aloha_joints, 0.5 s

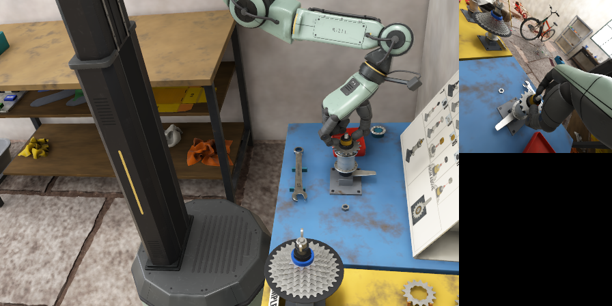R joints 18 35 49 -28 -113 133, 540 -257 949, -4 -2 -100, -91 -42 5, 17, tips 22 31 129, 23 82 131, 8 53 89, -13 48 79. Torso joints 839. Base. Camera 491 -1179 1679, -20 76 -62, 98 14 -14
[0.309, 0.614, 0.860, -0.488, -1.975, 2.323, 0.15, 0.022, 0.031, 0.129, 0.023, 0.082, 0.131, 0.008, 0.053, 0.089, -0.013, 0.048, 0.079, 0.839, 0.000, 0.000, 0.000]

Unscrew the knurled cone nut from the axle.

[0.302, 0.585, 0.914, -0.514, -1.967, 2.263, 0.08, 0.022, 0.034, 0.129, 0.024, 0.074, 0.131, 0.008, 0.053, 0.090, -0.013, 0.048, 0.079, 0.839, 0.000, 0.000, 0.000]
